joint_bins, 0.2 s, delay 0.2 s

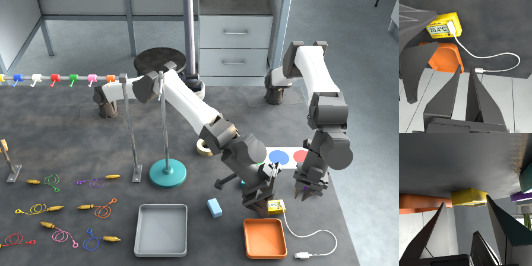R joints 40 60 49 23 74 -16, 539 144 22, 38 67 -64, -88 47 -3, 62. L joints 6 47 48 63 74 -17, 567 216 87, 33 -30 -89, 45 88 -13, 16. Camera 1161 -135 897, -72 11 -68, 13 99 1

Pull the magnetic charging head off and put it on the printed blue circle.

129 128 134 123 127 129 85 128 128 131 125 128 128 53
